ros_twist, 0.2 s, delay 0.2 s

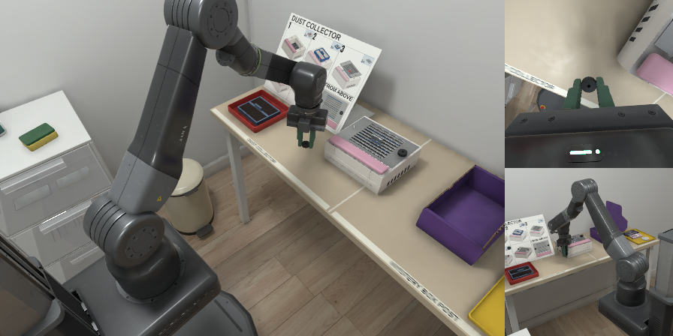R 631 10 72, 0 0 -100, 47 -88 0, 24. Camera 25 -478 765, 43 55 -72, 73 -68 -7

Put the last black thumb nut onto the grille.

twist: {linear: {x: 0.101, y: -0.049, z: 0.069}, angular: {x: 0.01, y: 0.00, z: 1.92}}
gripper: {position: 0.010}
